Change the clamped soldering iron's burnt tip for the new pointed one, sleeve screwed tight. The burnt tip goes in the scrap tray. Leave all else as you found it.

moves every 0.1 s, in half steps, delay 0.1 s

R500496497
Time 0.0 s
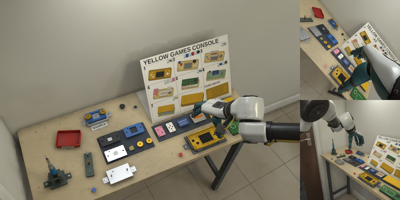C553 R559728395500600500432500573096t515488623i521606624m504606625r487607622l472604602e642656336

R500492497
R499480496e504488499
R501464494501500502500e503470497
R501450494e501454494
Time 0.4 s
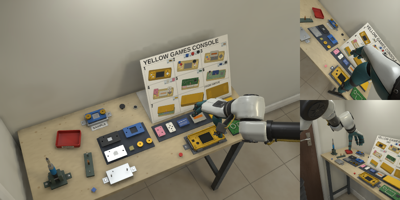C553 R559725395500600500432500573096t515488623i521606624m504606625r487607622l472604602e642652335

R501444494e491442489
R499442498e487438487
R499448498e489444493
R499454498e495450497
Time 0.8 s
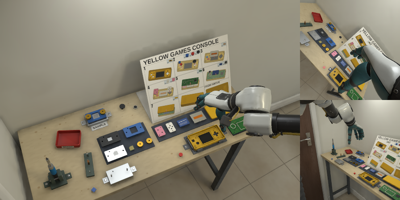C553 R559714395499600500432499573096t515488623i521606624m504606625r487607622l472604602e640640332

R499454498e496452498
R499454498e496452498
R497454497e496452498
R497454497e497454500
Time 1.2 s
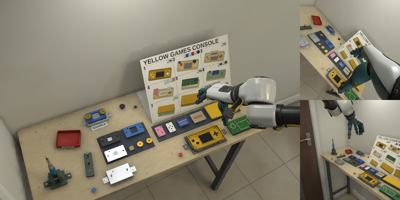C553 R559705395499600500432499573096t515488623i521606624m504606625r487607622l472604602e638629331

R499452498e496452498
R499456498e498456501
R499458498e497456503
R499456498e496456501
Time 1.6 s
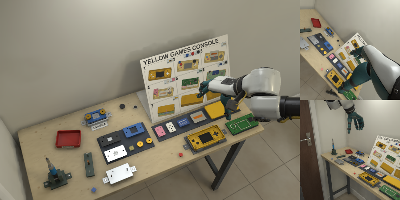C553 R559696395499600500432499573096t515488623i521606624m504606625r487607622l472604602e636619330

R499458498e497458503
R497468497e503466510
R496480498500500500500e507478515
R499494498
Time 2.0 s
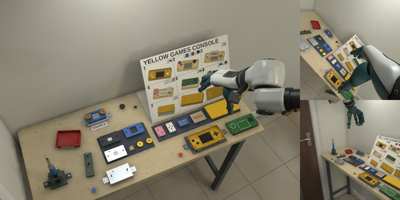C553 R559690395500600500432500573096t515488623i521606624m504606625r487607622l472604602e635611331

hold
hold
R497494497
hold
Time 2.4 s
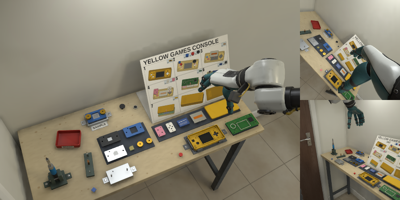C553 R559691395500600500432500573096t515488623i521606624m504606625r487607622l472604602e636611331

hold
B500499505
B501496513
B502493522
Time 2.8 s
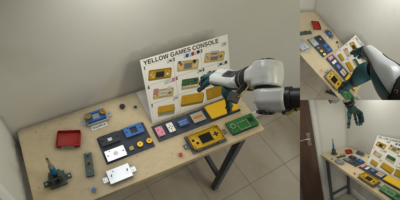C553 R557690395500600500431500572096t515488623i521606624m504606625r487607622l472604602e635611333

B503491531
B504488540
B504486548
B505484556
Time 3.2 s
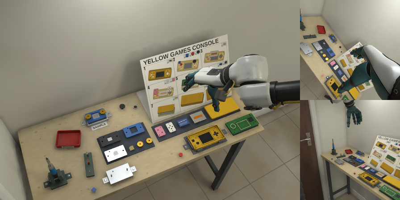C553 R543690396499600500423500563096t515488623i521606624m504606625r487607622l472604602e627611343

B506482562
B507480568
B507479573
B507478576
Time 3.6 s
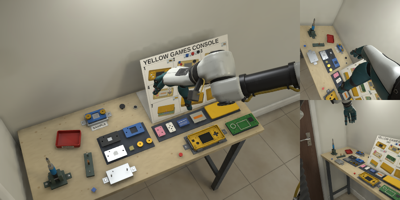C553 R519690393500600500411500546096t515488623i521606624m504606625r487607622l472604602e612611359

B508478578
B508477579
B508477581
B508477580
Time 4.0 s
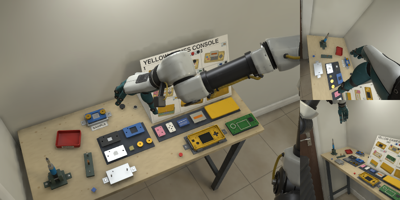C553 R491690384500600500403500524096t515488623i521606624m504606625r487607622l472604602e590611372

B508477579
B507478575
B507480572
B507481567
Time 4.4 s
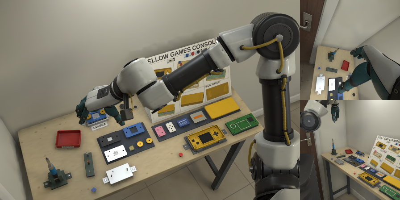C553 R468691369500600500400500500096t515488623i521606624m504606625r487607622l472604602e566611380

B506483560
B505484554
B504487546
B503489537
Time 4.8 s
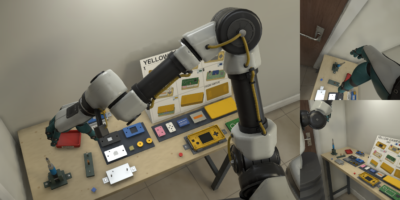C553 R453691354500600500401500484096t515488623i521606624m504606625r487607622l472604602e549611382

B502492529
B502494519
B501497510
hold
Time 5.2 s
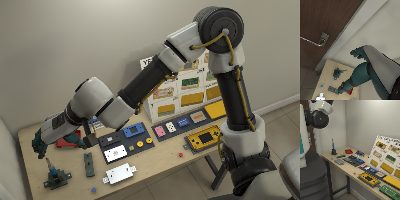C553 R448691348500600500403500478096t515488623i521606624m504606625r487607622l472604602e542611382

hold
hold
hold
hold
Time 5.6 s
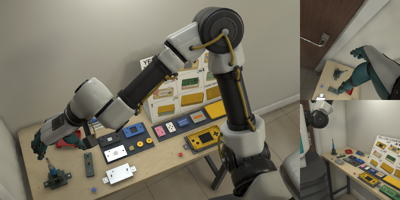C553 R449690348500600500403500478096t515488623i521606624m504606625r487607622l472604602e542611383

hold
hold
hold
hold
Rr500499500
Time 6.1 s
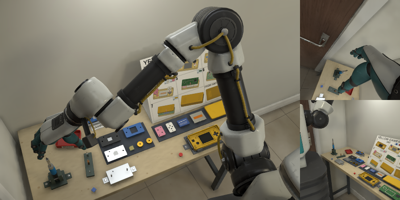C553 R448690348500600500403500478096t515488623i521606624m504606625r487607622l472604602e542611383

Ri501500500m501500500r500480501l501492504
Ri502500500m502500500r501448487l503463506
Ri502500500r502438457l507439486
Rr502459447l506447460
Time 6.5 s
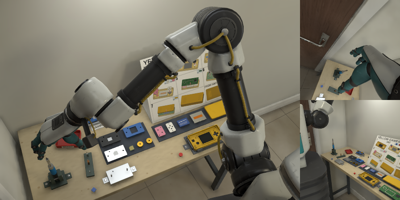C553 R448690348500600500403500478096t515488623i523605624m506606625r488553606l475564607e542611383

Rl504474456
Rr501499488l500497475
Rr501500498l500500492
Rr500500498l501500498
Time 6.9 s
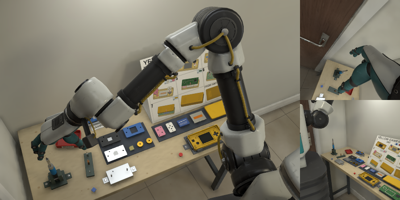C553 R448690348500600500403500478096t515488623i523606624m506606625r490540570l478539564e542611383

R502496499r500501496l501500496
R500496503r500500498l500501497
R497494505r500500499l500501497
R495492509500502503500l500500499
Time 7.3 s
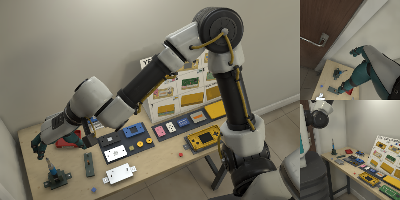C553 R448690349500600500403500478096t515488623i523606624m506606625r490540567l479539560e542611383

R494490515
R492488522499502506500
R491486526499504506500
R487488529499504506500
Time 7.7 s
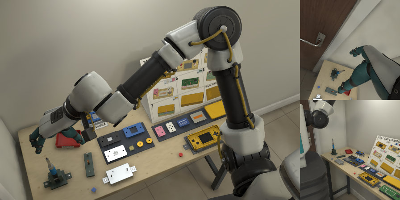C553 R446689354497600499402497479096t515488623i523606624m506606625r490540566l479539560e543616389

R487488534499506506500
R485488538501506507500
R485488544501508507500
R484490550501508507500
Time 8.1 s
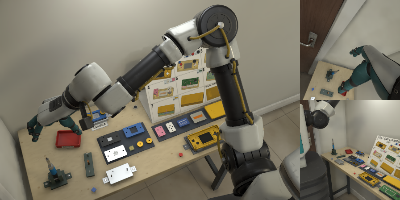C553 R443687362492600499402492484096t515488623i523606624m506606625r490540566l479539560e544623397

R485494554498510507500
R483496558498510507500
R484502562499512508500
R484506565501514507500
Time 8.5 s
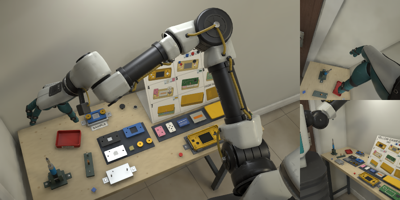C553 R439687374487599498401487491096t515488623i523606624m506606625r490540566l479539560e545635407

R485512567499516506500
R485516570499518506500
R488524570498520504500
R490532569497520503500
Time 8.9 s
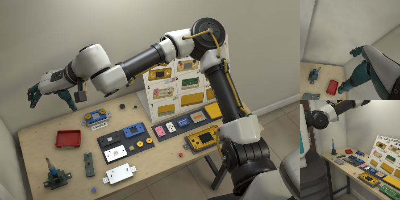C553 R436691389483599499401483503096t515488623i523606624m506606625r490540566l479539560e545652415

R491540567497522503500
R493550563497522500500
R495558559496524498500
R497566552496524495500
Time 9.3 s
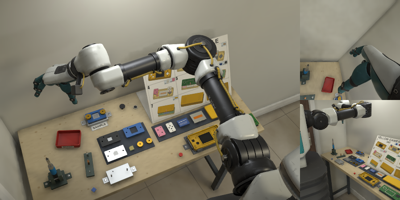C553 R434701402483599498403484519096t515488623i523606624m506606625r490540566l479539560e543673419

R497572544495524494500e487608490
R500580537495524491500e482610484
R502584524494522490500
R504588515493522488500
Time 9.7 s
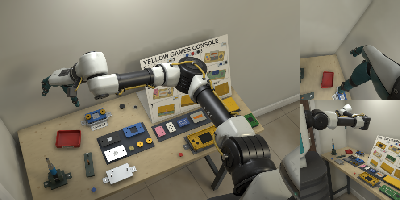C553 R433717410488599496407490535096t515488623i523606624m506606625r490540566l479539560e540695415

R505590503494522487500
R505588493494522487500
R500578482495518488500
R494560474498516491500
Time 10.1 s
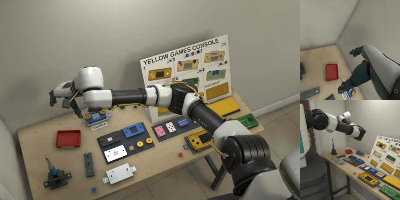C553 R434735410496600492413500549096t515488623i523606624m506606625r490540566l479539560e535713406

R487540466501514494500
R481524459503512497500
R477510454504512499500
R478500448506510501500
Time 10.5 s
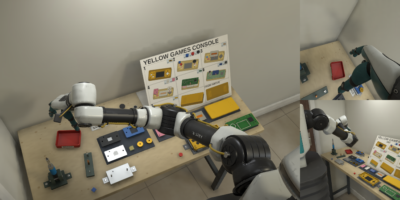C553 R431742403498600493418502557096t515488623i523606624m506606625r490540566l479539560e526726392

R477494444506510501500
R480490441504508499500
R481486440504508499500
R486482439504508499500
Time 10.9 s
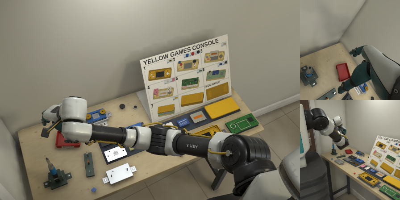C553 R426741391498600496421501562096t515488623i523606624m506606625r490540566l479539560e517731375

R487478441503506497500
R490476441502506499500
R492476444502504499500
R493476448502504499500
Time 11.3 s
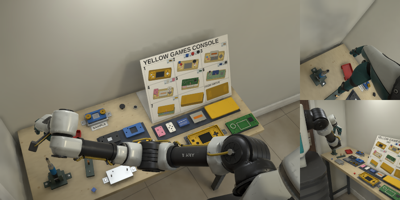C553 R423737380499600498424500565096t515488623i523606624m506606625r490540566l479539560e511732362

R496476454503504497500
R498476457
R499480462502502499500
R500482469
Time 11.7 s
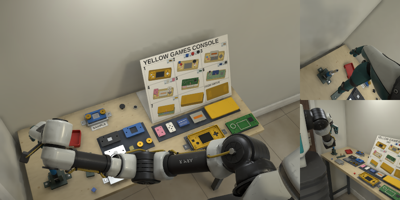C553 R422733371500600499425500567096t515488623i523606624m506606625r490540566l479539560e507730352

R501484476
R502488483
R502492490
R503494495501502502500
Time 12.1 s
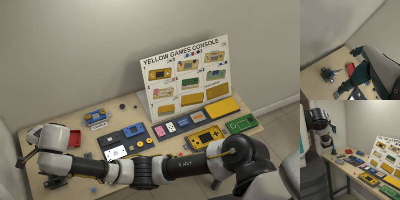C553 R422731368500600499426500567096t515488623i523606624m506606625r490540566l479539560e505730349

hold
R503496497500500500500
hold
R502496499
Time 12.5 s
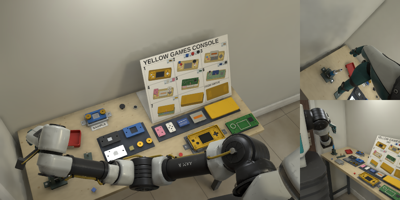C553 R422731368500600500426500567096t515488623i523606624m506606625r490540566l479539560e505730349

R500506500500504500500t500511501i500485501m500488500
R500522503500508500500
R499540506500514500500t500514501i501488500m500488500
R499554506500520500500t500512500i501489500m500488500
